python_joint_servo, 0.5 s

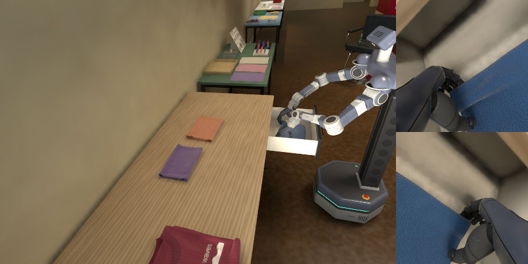R joints 32 63 -98 75 43 -60 56, 553 -123 673, -20 0 -98, 98 0 -20, 65, tips 15 7 124, 21 86 125, 4 87 125, -12 87 122, -27 89 109. L joints 33 64 -100 76 44 -59 57, 551 131 674, -19 0 -98, -98 -1 19, 65, tips 15 -7 124, 21 -87 125, 4 -87 125, -13 -87 122, -27 -89 109. Torso joints 481. Base. Camera 607 1803 1801, 30 -79 -54, -95 -30 -9
right.servo_j([0.556, 1.097, -1.719, 1.303, 0.757, -1.041, 0.984])
right.gripper.move(0.065)
right.move_thumb(0.015, 0.007, 0.124)
right.move_index(0.021, 0.086, 0.125)
right.move_middle(0.004, 0.087, 0.125)
right.move_ring(-0.012, 0.087, 0.122)
right.move_little(-0.027, 0.089, 0.109)
left.servo_j([0.580, 1.114, -1.749, 1.321, 0.766, -1.026, 1.003])
left.gripper.move(0.065)
left.move_thumb(0.015, -0.007, 0.124)
left.move_index(0.021, -0.087, 0.125)
left.move_middle(0.004, -0.087, 0.125)
left.move_ring(-0.013, -0.087, 0.122)
left.move_little(-0.027, -0.089, 0.109)
torso.move(0.481)
base.move(0.000, 0.000, 0.000)

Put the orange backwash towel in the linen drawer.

right.servo_j([0.562, 1.085, -1.727, 1.305, 0.691, -1.005, 1.017])
right.move_thumb(0.015, 0.006, 0.125)
right.move_index(0.021, 0.087, 0.126)
right.move_middle(0.004, 0.086, 0.125)
right.move_ring(-0.012, 0.087, 0.121)
left.servo_j([0.579, 1.117, -1.768, 1.317, 0.718, -0.988, 1.041])
left.move_thumb(0.015, -0.006, 0.125)
left.move_index(0.021, -0.087, 0.126)
left.move_middle(0.004, -0.086, 0.125)
left.move_little(-0.028, -0.088, 0.109)
